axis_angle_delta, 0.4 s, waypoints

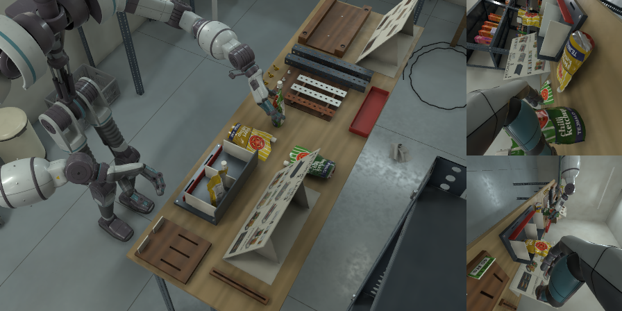R 577 -265 196, 84 -14 -52, 17 98 1, 34, tips 21 31 153, 30 85 154, 5 85 154. L 717 398 82, 64 34 -69, -51 86 -6, 119, tips 22 14 152, 30 -129 154, 6 -130 155. Base. Camera 1216 -812 1499, -30 51 -81, 87 50 -1

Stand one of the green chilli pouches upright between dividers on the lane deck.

right position: 0.0 0.0 0.1; rotation: -0.13 -0.91 -0.40 0.2; gripper: 3.4; thumb: 0.0 -0.1 0.0; index: 0.0 -0.1 0.0; middle: 0.0 -0.1 0.0
left position: -0.2 -0.1 0.0; rotation: 0.49 0.57 0.65 0.2; thumb: 0.0 0.0 0.0; index: 0.0 0.0 0.0; middle: 0.0 -0.1 0.0
base: -0.1 0.1 0.0
